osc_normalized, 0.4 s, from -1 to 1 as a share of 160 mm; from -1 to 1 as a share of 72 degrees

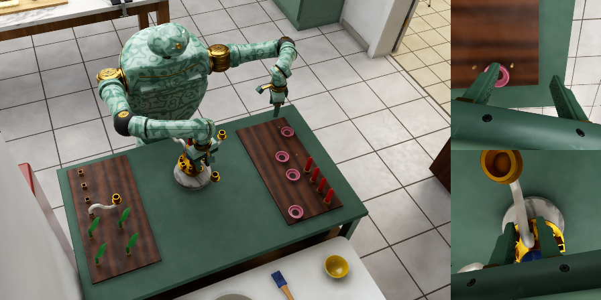R 595 -10 144, 2 1 -100, 24 -97 0, 28. L 394 398 123, 0 0 -100, -96 27 0, 70. Base. Camera 1548 -370 1509, -57 27 -78, 38 92 4

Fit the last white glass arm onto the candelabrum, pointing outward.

[0.104, -0.093, 0.335, -0.006, 0.002, 0.051, 0.34, 0.000, 0.000, 0.000, 0.000, 0.000, 0.000, -0.28, 0.000, 0.000, 0.000]
